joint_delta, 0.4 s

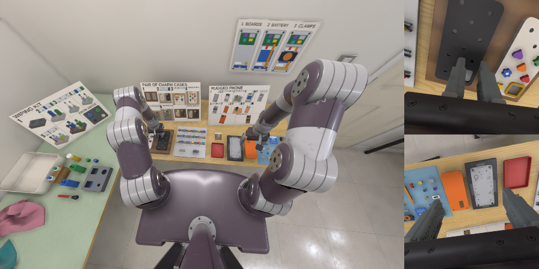R joints 11 14 28 122 0 16 -11, 336 -241 1050, 0 0 -100, 0 100 0, 94. L joints 20 61 23 79 -2 18 -11, 450 334 864, -1 1 -100, -13 99 1, 22. Torso joints 852. Base. Camera 8 5 1710, 48 3 -88, 6 -100 0

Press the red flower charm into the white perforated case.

R501500500501502500498500 L377543471438520543666500 B500500500
